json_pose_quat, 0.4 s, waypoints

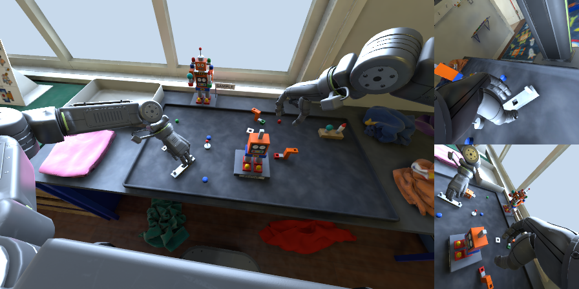R 470 -131 259, 0 -1 -100, 75 66 0, 36, tips 13 15 104, 20 63 106, 5 64 105, -9 34 55, -18 33 50. L 424 187 45, 1 0 -100, 42 91 0, 30, tips 13 -18 104, 20 -61 105, 5 -61 105, -9 -34 51, -18 -33 46. Base. Camera 128 10 552, 61 9 -79, 14 -99 0
{"right": {"position": [0.470, -0.131, 0.259], "rotation": [0.002, 0.413, 0.911, -0.003], "gripper": 0.036, "thumb": [0.013, 0.015, 0.104], "index": [0.020, 0.063, 0.106], "middle": [0.005, 0.064, 0.105], "ring": [-0.009, 0.034, 0.055], "little": [-0.018, 0.033, 0.050]}, "left": {"position": [0.424, 0.187, 0.045], "rotation": [0.003, 0.217, 0.976, 0.001], "gripper": 0.030, "thumb": [0.013, -0.018, 0.104], "index": [0.020, -0.061, 0.105], "middle": [0.005, -0.061, 0.105], "ring": [-0.009, -0.034, 0.051], "little": [-0.018, -0.033, 0.046]}, "base": [0.000, 0.000, 0.000]}

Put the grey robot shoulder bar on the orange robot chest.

{"right": {"position": [0.446, 0.011, 0.199], "rotation": [-0.001, 0.342, 0.940, -0.001], "index": [0.020, 0.063, 0.105]}, "left": {"position": [0.455, 0.243, 0.156], "rotation": [-0.001, -0.089, 0.996, -0.003], "index": [0.020, -0.060, 0.105], "middle": [0.005, -0.060, 0.106], "ring": [-0.009, -0.034, 0.054], "little": [-0.018, -0.033, 0.048]}}
